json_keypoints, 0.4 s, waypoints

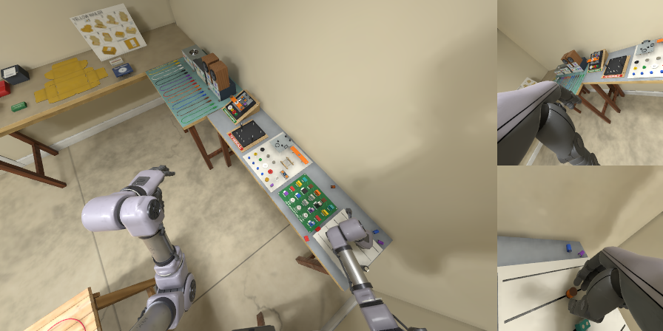R 215 -508 69, 0 -1 -100, -34 -94 1, 24, tips 15 27 124, 22 66 125, 5 66 125, -11 40 66, -27 38 60. L 427 264 373, 6 6 -100, -99 15 -5, 96, tips 15 12 123, 26 -105 124, 5 -106 125, -16 -106 122, -40 -102 103. Base. Head -6 64. Camera 221 -6 930, 43 -4 -90, -10 -100 0
{"right": {"points": [215.1, -506.4, 189.2, 222.2, -487.0, 69.0, 207.6, -528.1, 69.4], "thumb": [14.9, 27.4, 124.5], "index": [22.1, 65.7, 125.2], "middle": [5.0, 66.1, 125.1], "ring": [-11.3, 40.3, 65.6], "little": [-27.1, 37.8, 59.7]}, "left": {"points": [419.7, 257.1, 492.7, 370.2, 273.2, 370.0, 484.6, 255.4, 376.4], "thumb": [15.0, 12.2, 123.0], "index": [25.9, -105.4, 124.4], "middle": [5.0, -106.2, 125.3], "ring": [-16.1, -106.3, 121.7], "little": [-39.7, -101.9, 103.2]}, "base": [0.0, 0.0, 0.000], "head": [-0.099, 1.122]}

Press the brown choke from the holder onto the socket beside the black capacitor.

{"right": {"points": [208.3, -514.0, 174.9, 215.7, -493.8, 54.9, 200.7, -534.6, 55.0], "thumb": [15.0, 27.5, 124.5], "index": [22.4, 65.6, 125.2], "middle": [5.0, 66.8, 125.2], "ring": [-11.5, 40.3, 65.7], "little": [-27.1, 37.8, 59.8]}, "left": {"points": [419.7, 257.1, 492.8, 370.3, 273.5, 370.1, 484.7, 255.7, 376.5], "thumb": [15.0, 11.9, 123.1], "little": [-39.5, -102.2, 103.5]}, "base": [0.1, 0.0, 0.000]}
